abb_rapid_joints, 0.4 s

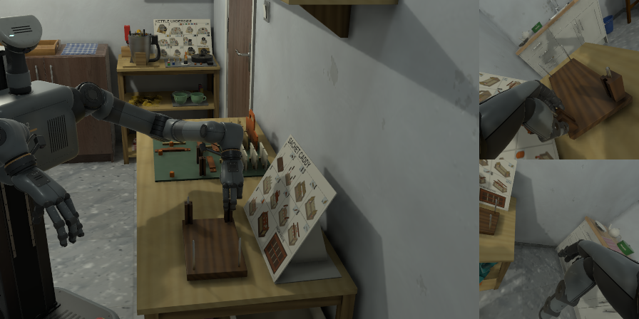R joints 25 65 5 124 62 -98 35, 534 -336 273, 0 0 -100, 100 0 0, 96, tips 17 -13 122, 29 106 123, 6 107 125, -18 107 121. L joints 32 52 -20 96 77 -72 -24, 624 249 85, 2 -3 -100, -61 79 -4, 22, tips 17 -28 124, 25 -66 125, 6 -66 124, -14 -43 56. Torso joints 541. Base. Camera 1363 -1011 879, -45 80 -40, 87 49 2
T_ROB_R: MoveAbsJ [25.0,65.1,4.7,124.2,62.0,-97.6,35.2], vmax, fine, tool0;
T_ROB_R: g_MoveTo 96.0;
T_ROB_R: Set_thumb [16.8,-12.7,121.9];
T_ROB_R: Set_index [29.1,106.0,123.5];
T_ROB_R: Set_middle [5.6,107.0,124.6];
T_ROB_R: Set_ring [-18.0,106.8,121.1];
T_ROB_L: MoveAbsJ [32.4,52.2,-19.6,96.4,77.4,-71.8,-24.4], vmax, fine, tool0;
T_ROB_L: g_MoveTo 21.8;
T_ROB_L: Set_thumb [16.9,-27.7,123.5];
T_ROB_L: Set_index [25.3,-66.1,124.7];
T_ROB_L: Set_middle [5.6,-66.0,124.4];
T_ROB_L: Set_ring [-13.5,-42.7,56.5];
Set_torso [541.0];
Set_base [0.0,0.0,0.0];

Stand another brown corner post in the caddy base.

T_ROB_L: MoveAbsJ [32.4,52.2,-19.7,96.4,77.4,-71.8,-24.4], vmax, fine, tool0;
T_ROB_L: g_MoveTo 33.7;
T_ROB_L: Set_thumb [16.9,-21.2,123.6];
T_ROB_L: Set_index [25.4,-72.4,124.7];
T_ROB_L: Set_middle [5.6,-72.3,124.4];
T_ROB_L: Set_ring [-13.5,-41.7,60.0];
